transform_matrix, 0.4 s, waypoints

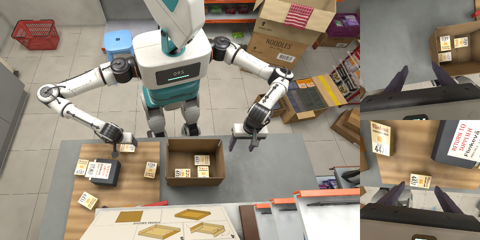R 276 -327 91, -17 6 -98, -33 -94 0, 100. L 506 186 231, 13 -4 -99, -29 -96 0, 80. Base. Camera 733 -180 1124, -44 14 -89, 29 96 1
right matrix: 0.930 -0.328 -0.168 0.276 -0.323 -0.945 0.056 -0.327 -0.177 0.002 -0.984 0.091; gripper: 0.100
left matrix: 0.947 -0.292 0.132 0.506 -0.289 -0.956 -0.040 0.186 0.138 -0.001 -0.990 0.231; gripper: 0.080
base: 0.000 0.000 0.000

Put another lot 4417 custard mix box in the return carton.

right matrix: 0.930 -0.329 -0.166 0.276 -0.324 -0.944 0.054 -0.327 -0.175 0.003 -0.985 0.033
left matrix: 0.947 -0.292 0.131 0.506 -0.289 -0.956 -0.038 0.186 0.137 -0.002 -0.991 0.231
